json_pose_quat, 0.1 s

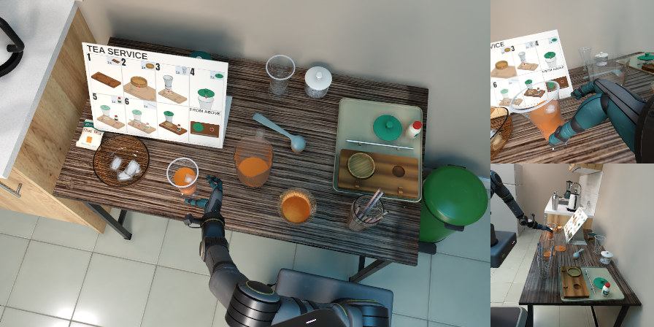R 352 450 112, 42 73 -54, 87 -49 0, 80, tips 13 -8 104, 18 83 106, 4 87 106. Base. Camera -22 225 1363, 36 8 -93, 20 -98 -1
{"arm": {"position": [0.352, 0.450, 0.112], "rotation": [0.240, -0.758, -0.443, -0.414], "gripper": 0.080, "thumb": [0.013, -0.008, 0.104], "index": [0.018, 0.083, 0.106], "middle": [0.004, 0.087, 0.106]}, "base": [0.000, 0.000, 0.000]}

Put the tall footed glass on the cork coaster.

{"arm": {"position": [0.355, 0.454, 0.109], "thumb": [0.013, -0.007, 0.104], "index": [0.018, 0.087, 0.105]}}
